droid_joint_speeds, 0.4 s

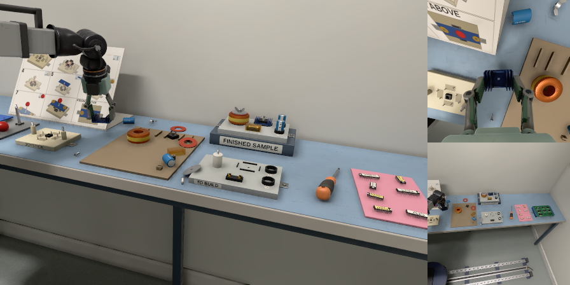R joints -61 86 45 47 9 -77 133, 298 529 75, -7 20 -98, 95 30 0, 55. Torso joints 700. Base. Camera 887 -294 388, -23 90 -38, 96 27 6

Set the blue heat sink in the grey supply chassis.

[0.37, 0.08, 0.048, 0.048, 0.01, -0.11, -0.20, 0.53, 0.000, 0.000, 0.000, 0.000]
